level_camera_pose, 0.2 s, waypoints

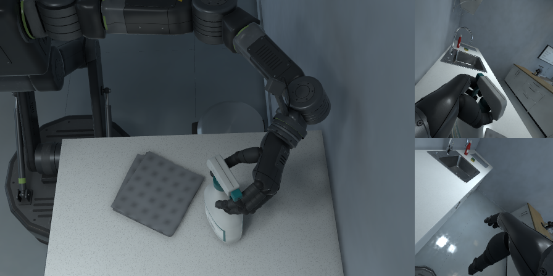R -543 677 403, 0 100 0, 2 0 -100, 96, tips 15 -12 123, 21 106 124, 4 106 125, -13 107 122, -28 104 102. L -1 817 337, -86 47 -19, -15 11 98, 48, tips 15 -14 124, 20 -80 125, 5 -75 125, -13 -73 122, -27 -75 109. Camera 1031, -3 88 47, 100 3 0
R364669351500600500502500400096t500500500i500500500m500500500r500500500l500500500 L500704334414547481485511598048t500500500i500500500m500500500r500500500l500500500

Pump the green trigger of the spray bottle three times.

L500704334414547481485511598075t500515499i501482500m500484500r500482500l500483499
